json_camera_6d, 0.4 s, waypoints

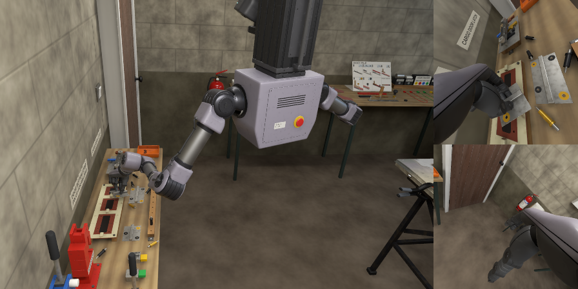R 350 -223 1924, -5 88 46, -46 -43 77, 96, tips 15 -12 123, 26 105 124, 5 106 125, -16 106 122, -40 102 103. L -459 217 1616, -19 94 29, 60 34 -72, 8, tips 15 -34 124, 21 -56 126, 5 -56 125, -12 -43 56, -28 -40 51. Base. Camera 1892, 5 -88 -46
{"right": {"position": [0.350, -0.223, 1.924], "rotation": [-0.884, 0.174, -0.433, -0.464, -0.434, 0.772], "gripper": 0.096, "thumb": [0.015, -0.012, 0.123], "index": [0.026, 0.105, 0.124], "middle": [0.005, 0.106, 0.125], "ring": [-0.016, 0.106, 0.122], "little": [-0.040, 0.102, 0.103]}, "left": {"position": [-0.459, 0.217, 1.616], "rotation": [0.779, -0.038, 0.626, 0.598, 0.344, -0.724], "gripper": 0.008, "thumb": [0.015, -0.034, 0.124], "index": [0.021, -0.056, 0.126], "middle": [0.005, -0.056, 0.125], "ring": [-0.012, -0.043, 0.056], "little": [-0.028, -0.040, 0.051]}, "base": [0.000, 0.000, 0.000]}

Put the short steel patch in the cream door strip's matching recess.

{"right": {"position": [0.350, -0.223, 1.924], "rotation": [-0.884, 0.173, -0.434, -0.464, -0.434, 0.772], "gripper": 0.096, "thumb": [0.015, -0.012, 0.123], "index": [0.026, 0.105, 0.124], "middle": [0.005, 0.106, 0.125], "ring": [-0.016, 0.106, 0.122], "little": [-0.040, 0.102, 0.103]}, "left": {"position": [-0.486, 0.202, 1.641], "rotation": [0.403, -0.160, 0.901, 0.901, 0.244, -0.360], "gripper": 0.000, "thumb": [0.017, -0.054, 0.116], "index": [0.020, -0.045, 0.121], "middle": [0.005, -0.047, 0.121], "ring": [-0.012, -0.043, 0.056], "little": [-0.028, -0.040, 0.051]}, "base": [0.000, 0.000, 0.000]}
